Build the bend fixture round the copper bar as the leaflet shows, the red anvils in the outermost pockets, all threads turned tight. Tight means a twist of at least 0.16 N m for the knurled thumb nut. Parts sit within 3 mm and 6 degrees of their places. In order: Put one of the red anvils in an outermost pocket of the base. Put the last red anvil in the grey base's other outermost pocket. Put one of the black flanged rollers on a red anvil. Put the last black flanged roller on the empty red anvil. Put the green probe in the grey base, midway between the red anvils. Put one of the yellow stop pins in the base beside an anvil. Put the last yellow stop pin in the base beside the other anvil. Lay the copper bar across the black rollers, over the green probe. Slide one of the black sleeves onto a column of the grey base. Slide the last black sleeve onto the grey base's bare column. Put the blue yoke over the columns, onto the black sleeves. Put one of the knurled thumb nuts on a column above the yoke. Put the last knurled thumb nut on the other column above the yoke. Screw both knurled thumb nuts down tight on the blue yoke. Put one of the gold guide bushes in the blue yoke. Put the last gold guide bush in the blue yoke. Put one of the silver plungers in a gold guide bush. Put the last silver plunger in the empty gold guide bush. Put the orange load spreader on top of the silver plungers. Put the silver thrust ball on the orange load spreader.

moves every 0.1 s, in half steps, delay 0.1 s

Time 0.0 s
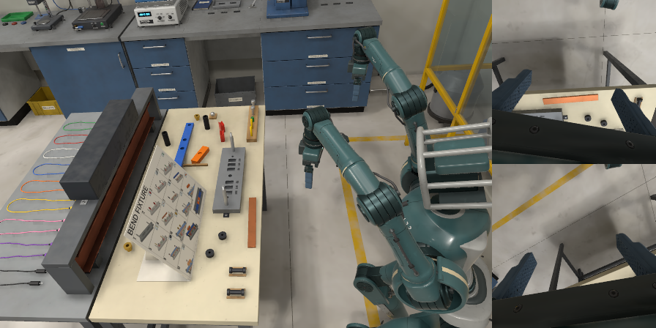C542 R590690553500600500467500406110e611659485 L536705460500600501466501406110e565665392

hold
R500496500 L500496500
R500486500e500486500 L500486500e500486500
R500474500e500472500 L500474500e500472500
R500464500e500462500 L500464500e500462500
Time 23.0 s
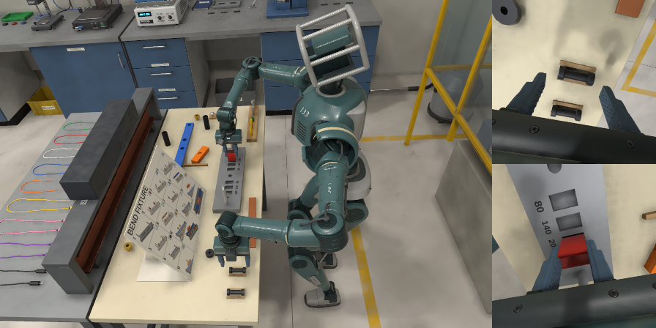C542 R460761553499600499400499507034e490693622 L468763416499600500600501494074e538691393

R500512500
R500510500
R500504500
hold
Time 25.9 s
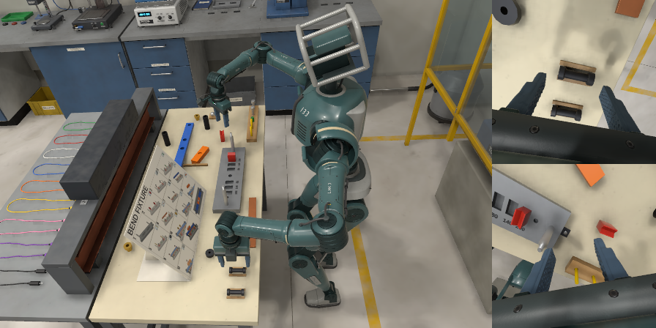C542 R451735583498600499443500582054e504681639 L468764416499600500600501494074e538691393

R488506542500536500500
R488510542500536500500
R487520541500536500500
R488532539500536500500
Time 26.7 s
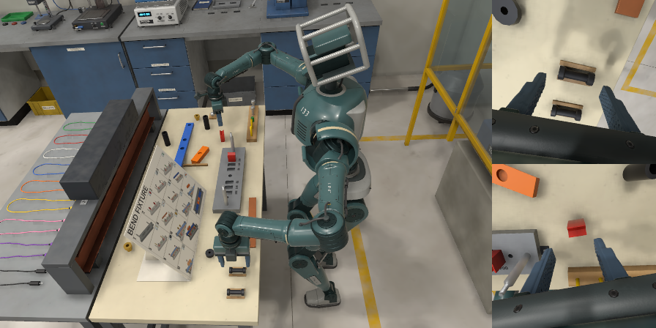C542 R446749599499600499490501600054e508688643 L468764416499600500600501494074e538691393

R500534500499502502500
hold
R500502500500500500500
hold
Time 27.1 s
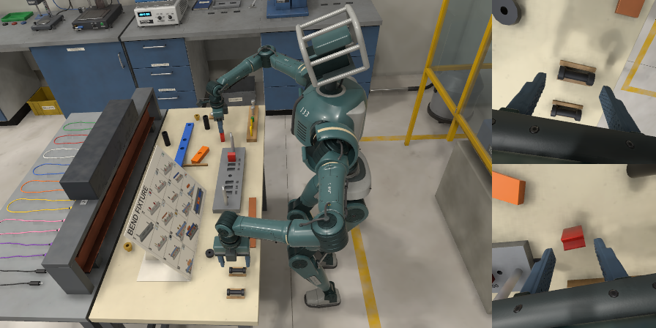C542 R446756600498600499492501600054e508689643 L468763416499600500600501494074e538691393

hold
R500508500
R500520500
R500536500
R500546497
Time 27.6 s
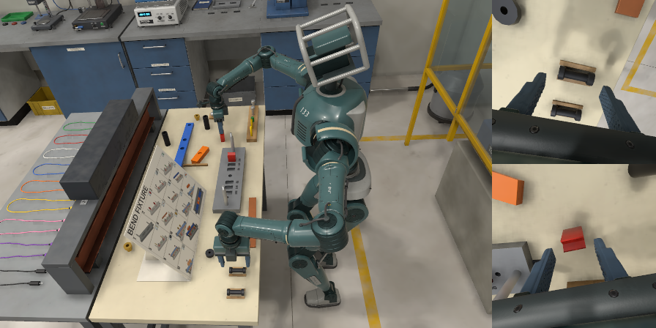C542 R446759600499600499492501600054e507691643 L468763416499600500600501494074e538691393

R501542498
R500528500
hold
R500502500
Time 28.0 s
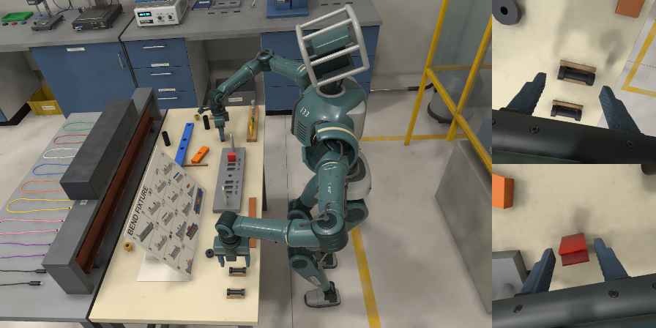C542 R446767600499600499492501600054e507694642 L468763416499600500600501494074e538691393

R500500500500500500460
R500500500500500500460
R500500500500500500460
R500500500500500500460
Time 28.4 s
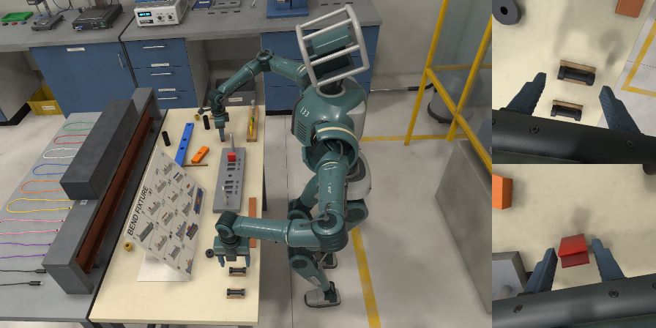C542 R446767600499600499492501600040e507694642 L468763416499600500600501494074e538691393

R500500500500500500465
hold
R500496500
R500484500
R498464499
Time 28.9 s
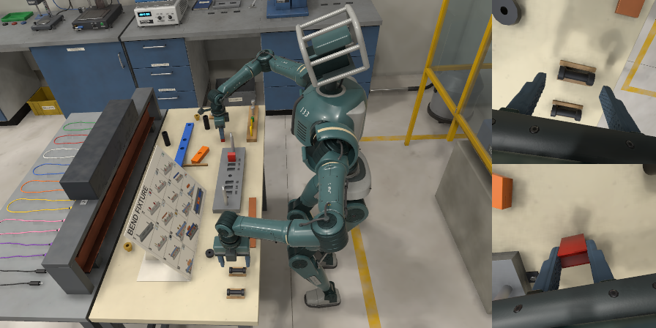C542 R446766600499600499492500600034e507694642 L468764416499600500600501494074e538691393

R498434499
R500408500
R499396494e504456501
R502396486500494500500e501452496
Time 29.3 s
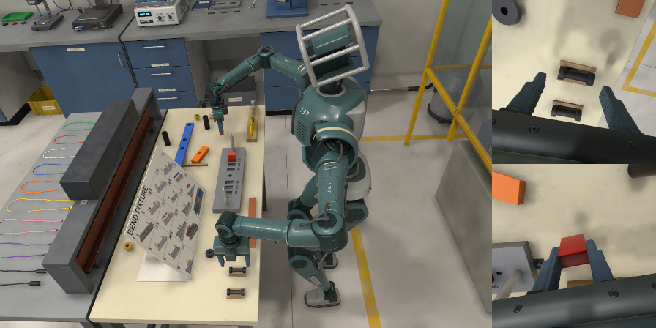C542 R446750600498600499492501600034e508687643 L468763416499600500600501494074e538691393

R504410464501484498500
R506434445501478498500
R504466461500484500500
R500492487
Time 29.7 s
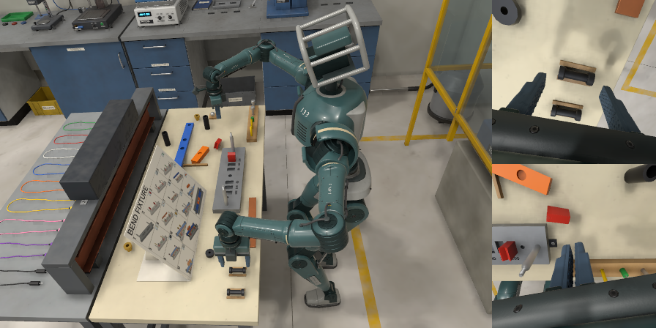C542 R447733591498600500480500598000e505680640 L468763416499600500600501494074e538691393

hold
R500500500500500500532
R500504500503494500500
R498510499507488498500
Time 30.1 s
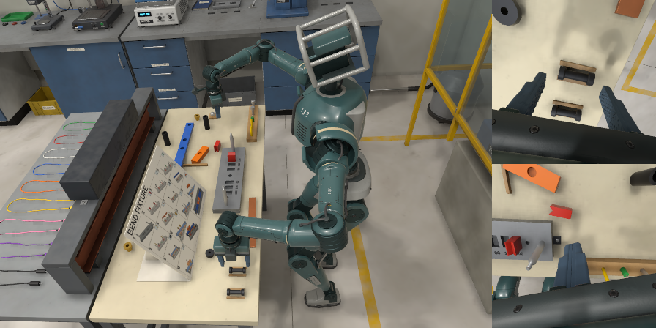C542 R447733591498600500478500598008e505680639 L468763416499600500600501494074e538691393

R495516496511482496500
R494520495515476494500
R497522495516472493500
R497522495515474494500
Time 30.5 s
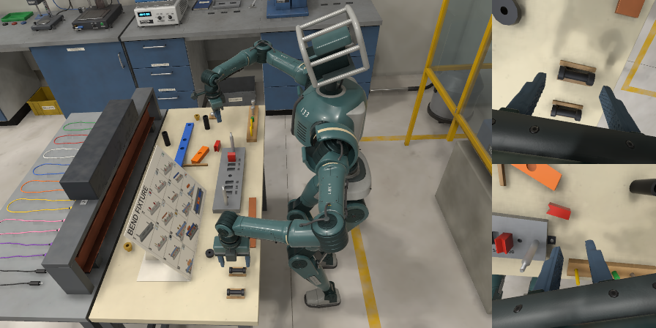C542 R446736590501600509463492593032e501680635 L468764416499600500600501494074e538691393

R495520493514474493500
R494520495515474492500
R494520495515474492500
R497520495513474490500
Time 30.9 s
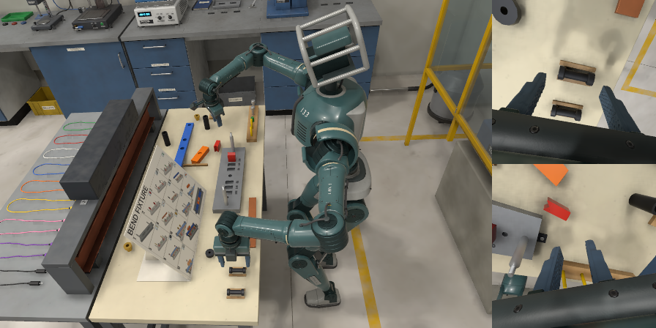C542 R445741588504598521445485582032e496681629 L468764416499600500600501494074e538691393

R497520495515474489500
R494520495515474489500
R495520493513476487500
R495520493513476487500
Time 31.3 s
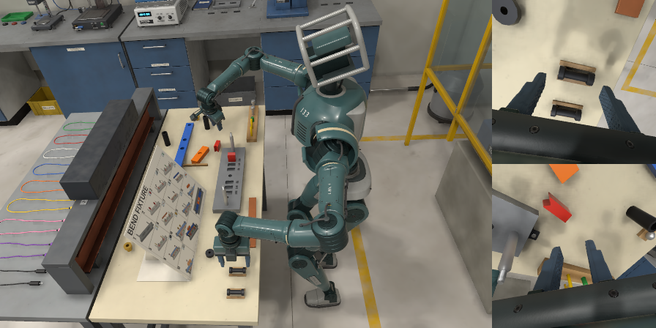C542 R444746587507594532428482567032e491683623 L468764416499600500600501494074e538691393

R495520493513476487500
R494520495513476485500
R495520493513476485500
R495522493513476485500
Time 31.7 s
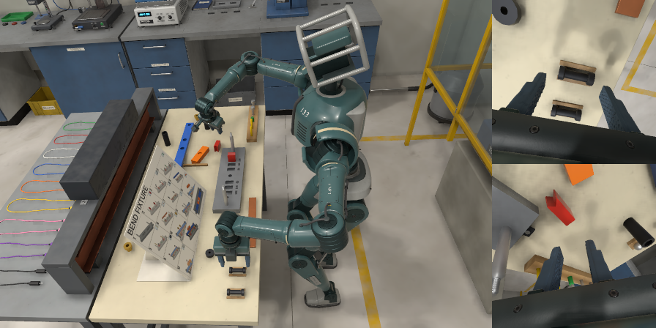C542 R443750586510590543415485551032e487685615 L468763416499600500600501494074e538691393

R495522493513478485500
R495522493511478483500
R495524493511478483500
R495526493511478483500
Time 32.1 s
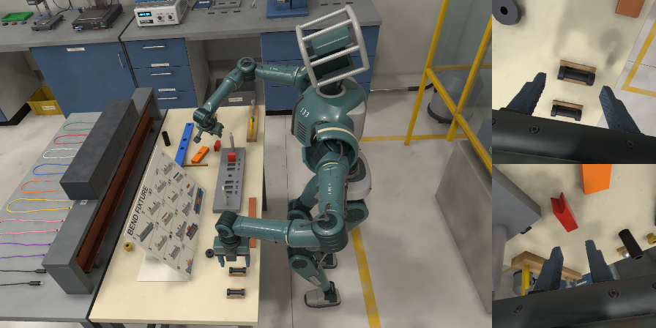C542 R442755584512584553406492534032e484688607 L468764416499600500600501494074e538691393

R495526496510482485500
R495522496506488490500
R498514499502494494500
R500504500501498498500
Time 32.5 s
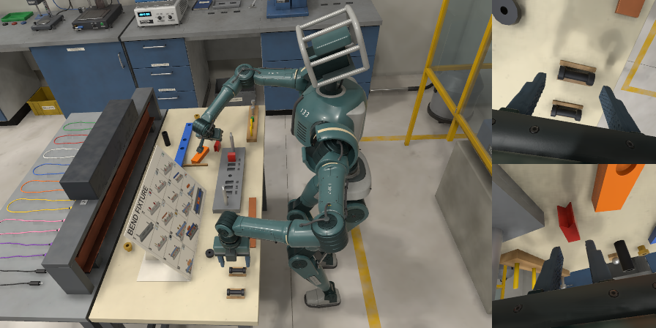C542 R441761583513579560403499523032e482691602 L468764416499600500600501494074e538691393

hold
hold
R500512500
R500524500
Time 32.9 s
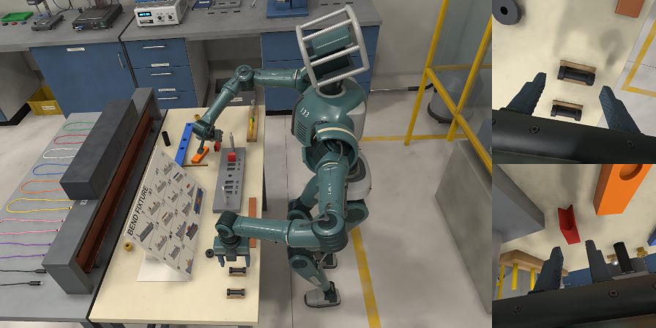C542 R441761583513579560402500522032e482692602 L468764416499600500600501494074e538691393

R500532500499500502500
R500534500
R502530501
R500522500
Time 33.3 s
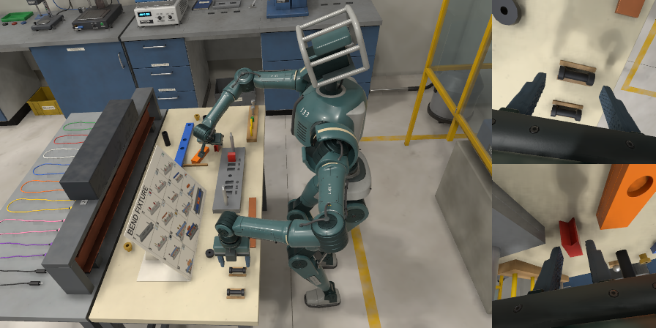C542 R441768583513579560403499522032e482696601 L468763416499600500600501494074e538691393

R500512500
hold
hold
R500498500500500500468
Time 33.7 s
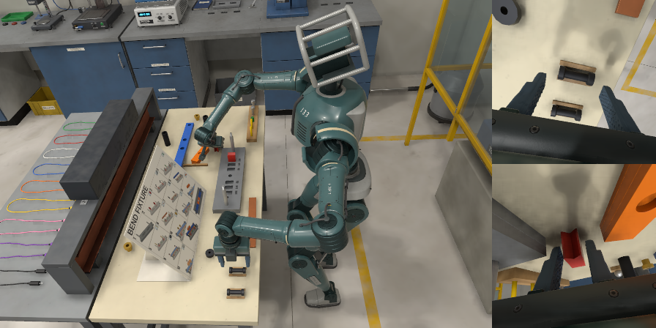C542 R442770583513579560403499522032e482697600 L468763416499600500600501494074e538691393

hold
R500500500
hold
hold
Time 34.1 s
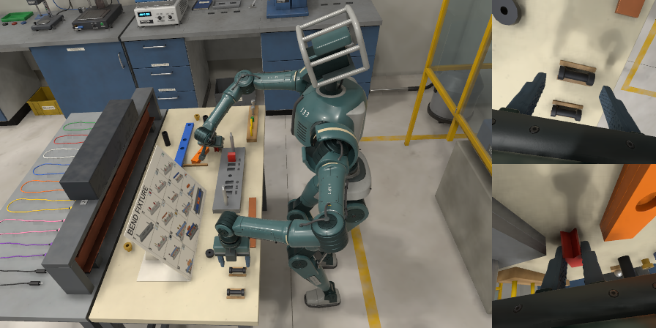C542 R441770583513579560403499522020e482697600 L468763416499600500600501494074e538691393

hold
R500488500
R500474500
R499456502
R500444500
R501428496499502502500
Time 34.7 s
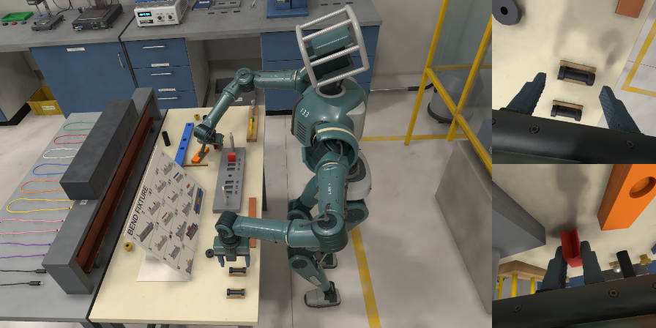C542 R441764583513579560403499522020e482692602 L468764416499600500600501494074e538691393

R501414490498504506500e505438507
R504418477496508515500e507428501
R507434464496512523500e508444499
R510456456494514526500e507464501
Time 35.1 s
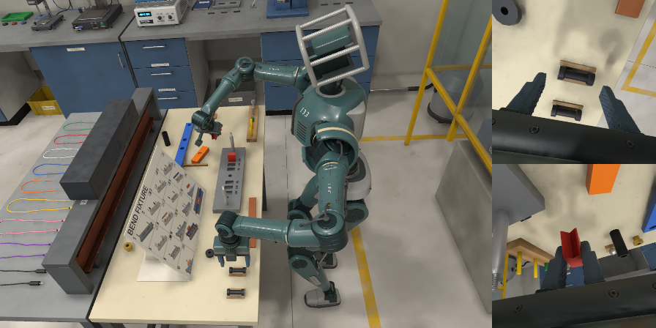C542 R442747580509582557404492526020e484679604 L468764416499600500600501494074e538691393

R510472454491514529500
R507484454490514531500
R507490454490516528500
R508496452490516528500
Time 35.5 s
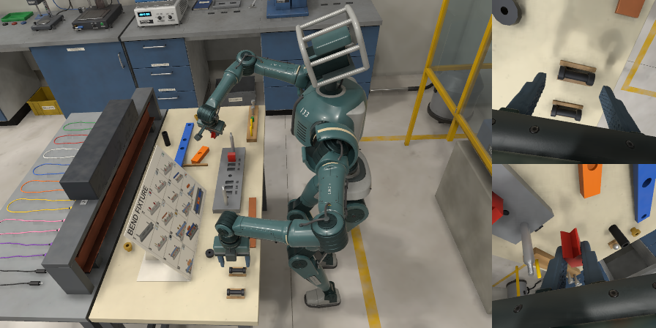C542 R444741570496586551411473538020e485675603 L468763416499600500600501494074e538691393

R510500454488516529500
R509500455487514528500
R509500455485514527500
R508500452485516527500
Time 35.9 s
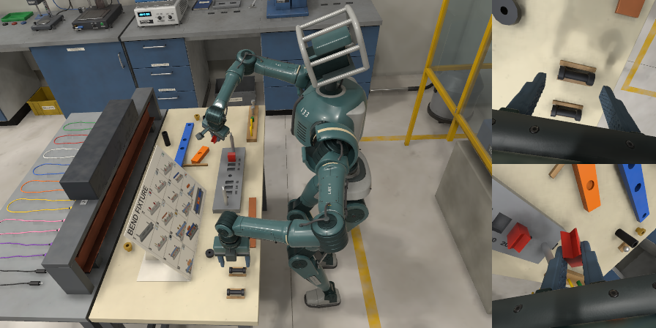C542 R446741559483588544424460551020e484674602 L468763416499600500600501494074e538691393

R508498452485516527500
R508498452485516527500
R507498454484516526500
R508500452484516526500
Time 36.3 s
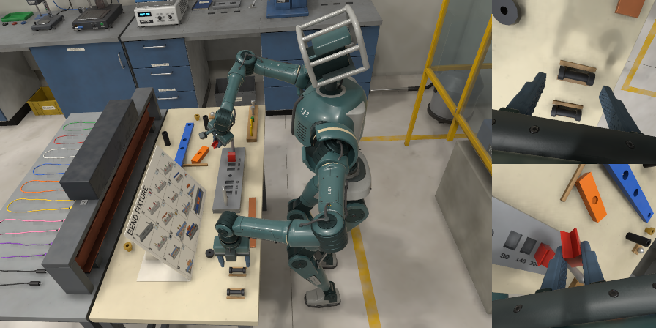C542 R448741549470588537440453565020e484674599 L468764416499600500600501494074e538691393

R510498454484516526500
R510498454482514524500
R508498452480514525500
R510498454480516525500e498498475
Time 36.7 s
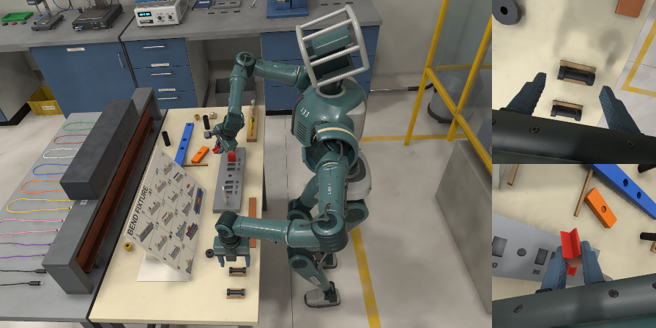C542 R450741539458586529458453577020e483674594 L468764416499600500600501494074e538691393

R509498455481516523500e497498472
R507496454481514523500e496504473
R508496452478514523500e496506471
R510498454476514522500e497506469
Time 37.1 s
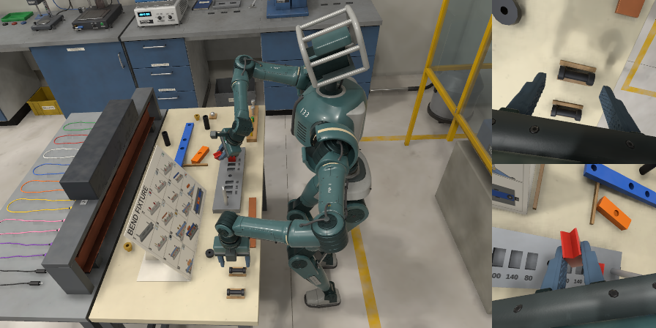C542 R452740528446581522475460588020e482675588 L468763416499600500600501494074e538691393

R510498454476514522500
R510498454476512522500
R510500454476512522500
R510506454475512521500
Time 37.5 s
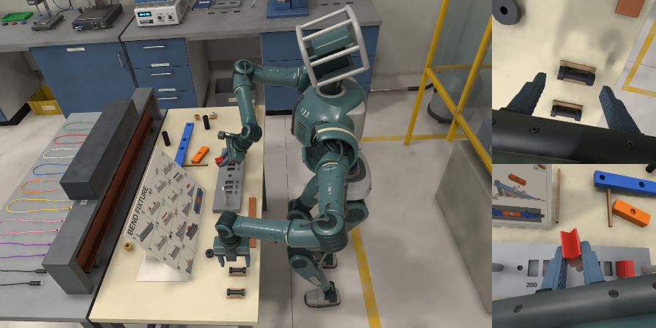C542 R454740518435574514491474596020e481677581 L468764416499600500600501494074e538691393

R510512454475512521500
R510524454475512521500
R510538456476510519500
R508554465480508515500
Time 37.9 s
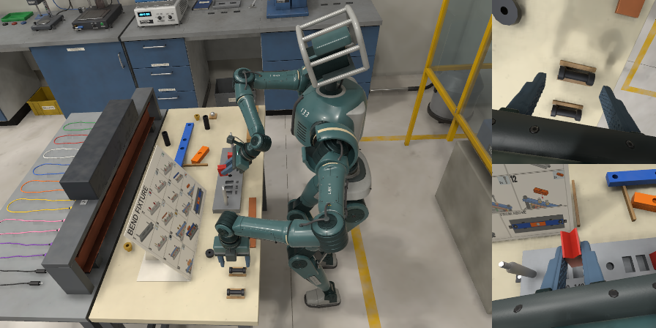C542 R456745508425566507503492600020e481684572 L468763416499600500600501494074e538691393

R506566477487504510500
R503556490493502505500
R503536497e502518488
R500516500e502504494
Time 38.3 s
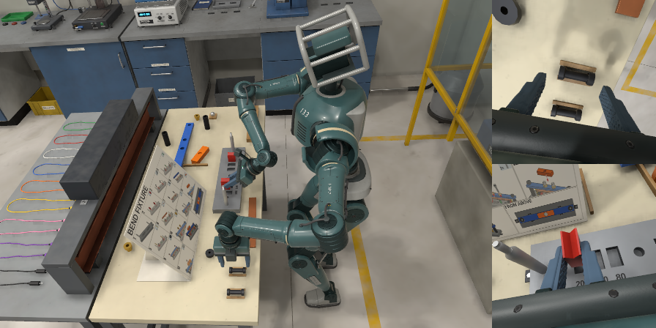C542 R457757503421561504506501600020e482693567 L468764416499600500600501494074e538692393

R500504500
hold
hold
R503504503
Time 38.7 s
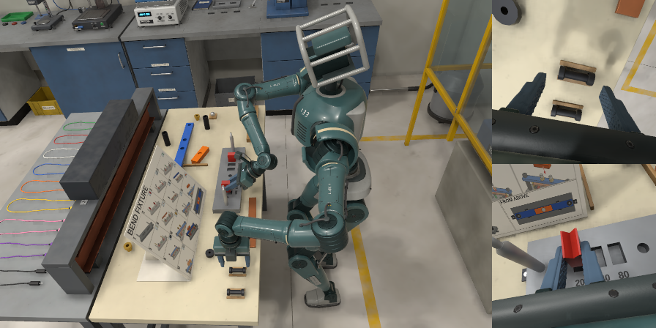C542 R457759503421562504506501600020e482693567 L468763416499600500600501494074e538691393

R506510502500500497500
R504514501
R503514500
R503514500
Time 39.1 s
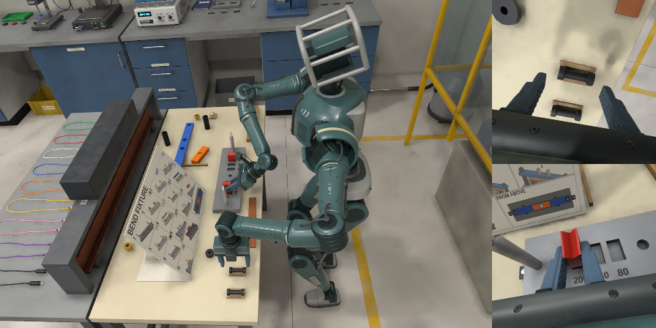C542 R458761504422563504506501600020e482695567 L468764416499600500600501494074e538691393

R500514500
R500514500
R500510500
hold
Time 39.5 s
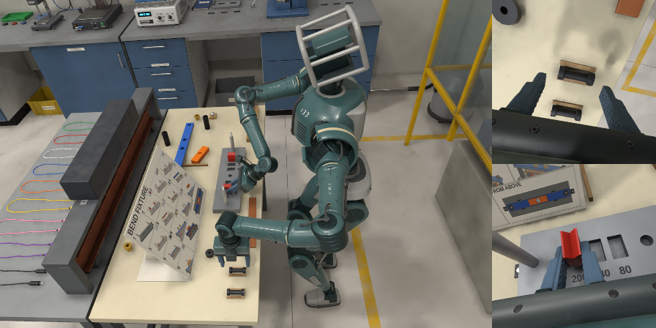C542 R458764504422563504506501600020e482697566 L468764416499600500600501494074e538691393

R502502501
hold
hold
R500502500500500500528 L501498490
L499494476
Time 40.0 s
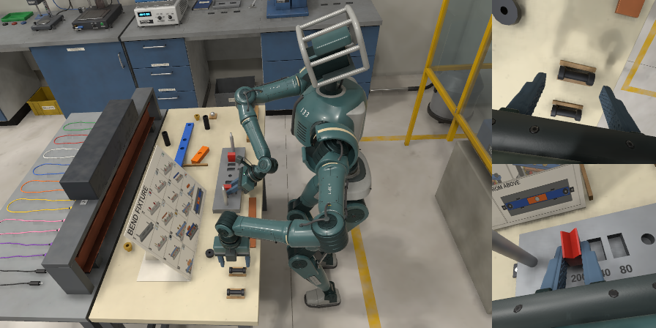C542 R458765504422562504506502600021e482697566 L468763416499600500600501494074e538692393

R500500500 L497492456
L497490438
L496492429
R500496500 L497496432
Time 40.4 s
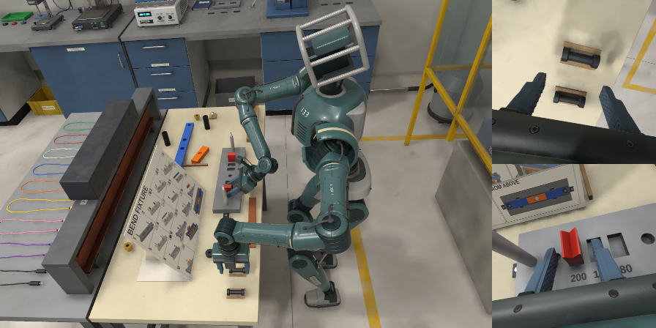C542 R458765504422562504506502600048e482697566 L468762405499600500600501494074e541693392

R500486500 L498504452
R500472500 L499510473
R500454500 L499508489
R499440502
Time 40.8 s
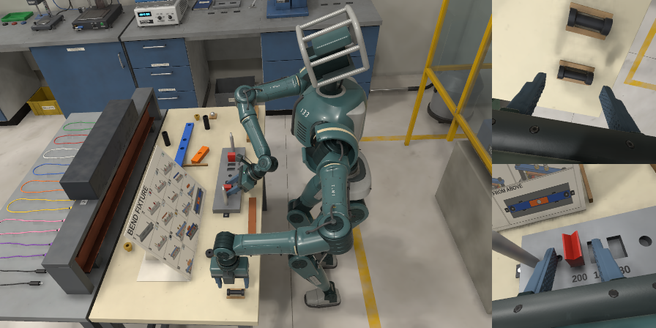C542 R458760504422563504506502600048e482693567 L467763396499600500600501494074e541693392

R499422504501500498500
R501408508503498497488e501436521
R507410529508494494500e501430543
R510422553515488489500e502440567
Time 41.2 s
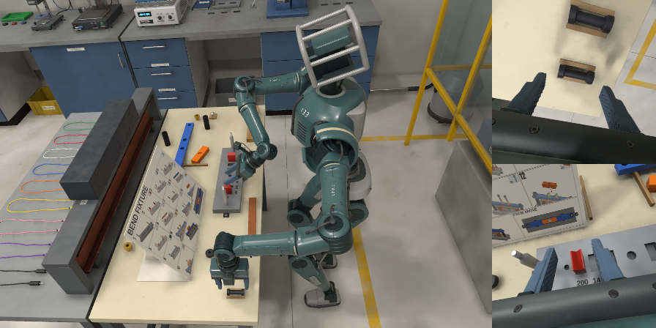C542 R458742505423564503504500600042e481681574 L467763396499600500600501494074e541693392

R514450571518484484500
R516476581521480481500
R516494584521478481500
R518502585521478481500
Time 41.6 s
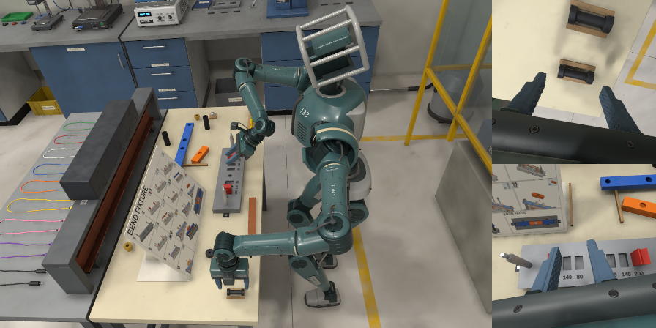C542 R462733521431572503490486598036e483673593 L467763396499600500600501494074e541693392

R518504585519478480500
R518504585518476481500e531484594
R518504585518476481500
R519504586517476480500
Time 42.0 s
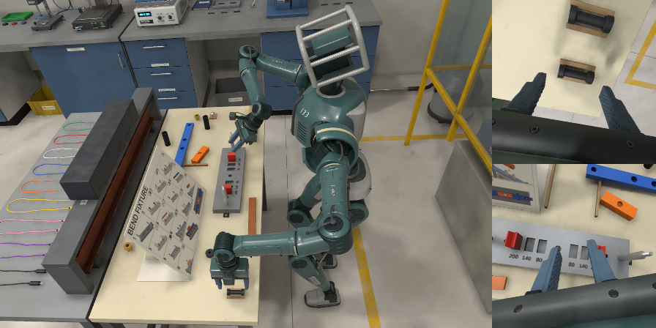C542 R465733540441580502469475592036e490670614 L467763396499600500600501494074e541693392

R519504583517474480500
R519502583515474482500
R519502583514474480500
R518502585514472480500
